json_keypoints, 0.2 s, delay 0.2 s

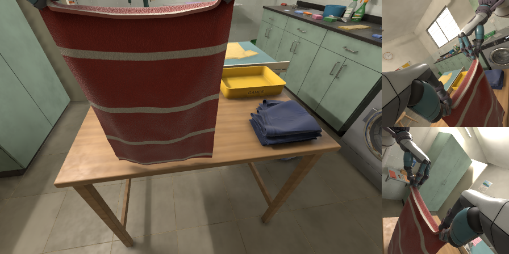R 569 -118 455, 26 26 -93, 67 65 37, 0, tips 21 47 154, 31 63 155, 4 59 153. L 568 123 453, 26 -26 -93, -65 66 -37, 0, tips 18 -44 153, 30 -61 155, 7 -63 155. Base. Head -10 42. Camera 258 -14 465, 73 -13 -67, -17 -99 0
{"right": {"points": [537.3, -148.8, 566.4, 562.0, -124.1, 451.2, 575.4, -111.1, 458.5], "thumb": [21.1, 46.9, 153.9], "index": [30.9, 62.9, 155.1], "middle": [3.7, 58.8, 153.5]}, "left": {"points": [536.6, 154.9, 564.3, 561.5, 129.7, 449.2, 574.5, 116.5, 456.7], "thumb": [18.4, -44.3, 153.4], "index": [30.4, -61.3, 154.5], "middle": [6.7, -63.0, 155.3]}, "base": [0.0, 0.0, 0.000], "head": [-0.173, 0.731]}

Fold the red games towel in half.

{"right": {"points": [537.2, -148.9, 566.5, 561.9, -124.1, 451.3, 575.3, -111.2, 458.7], "thumb": [26.2, 86.1, 135.8], "index": [27.8, 36.4, 142.4], "middle": [6.6, 48.4, 147.5]}, "left": {"points": [536.4, 154.9, 564.4, 561.4, 129.8, 449.3, 574.4, 116.5, 456.8], "thumb": [26.0, -83.0, 136.2], "index": [28.1, -36.7, 141.8], "middle": [6.9, -49.5, 147.6]}, "head": [-0.174, 0.731]}
